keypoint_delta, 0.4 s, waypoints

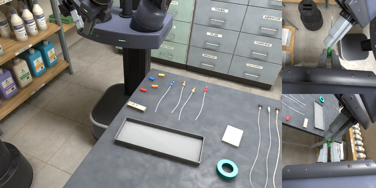R -207 351 766, 38 52 -77, -22 -75 -62, 8. L -178 349 747, -42 88 23, 48 0 88, 11. Camera 1399, 0 65 76, 100 0 0

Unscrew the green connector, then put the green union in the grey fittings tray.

R503523513489456465498460483 L501500499493500489504500509
